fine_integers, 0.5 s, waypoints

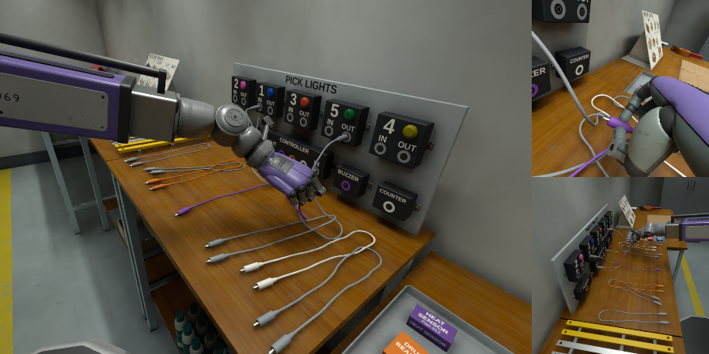R 649 -328 79, 46 -9 -88, 14 -98 17, 0, tips 17 37 104, 20 57 102, 7 33 70, -8 29 64, -17 31 56. Base. Camera 232 -633 390, 61 65 -46, 75 -66 6
64862,-32771,7915,29104,2623,6950,0,1700,3741,10449,1959,5683,10225,682,3250,6958,-799,2873,6352,-1691,3073,5564,0,0,0

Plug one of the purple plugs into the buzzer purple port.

74302,-32635,5492,28405,330,7071,0,2199,6440,8150,2459,3482,8325,677,3179,6840,-810,2817,6213,-1606,3069,5644,-15,-23,0
